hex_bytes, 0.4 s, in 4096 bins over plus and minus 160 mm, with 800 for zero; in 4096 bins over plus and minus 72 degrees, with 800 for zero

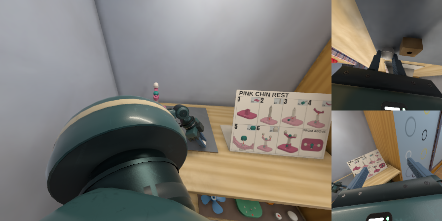R 455 146 -150, 61 7 79, 79 3 -61, 110. L 190 496 405, 59 79 -19, 30 0 95, 31. Base. Head 68 36. Camera 527, 0 59 81, 100 0 0

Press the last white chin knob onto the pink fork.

8008008008008008000007B5806786804800805FFF800800800800800
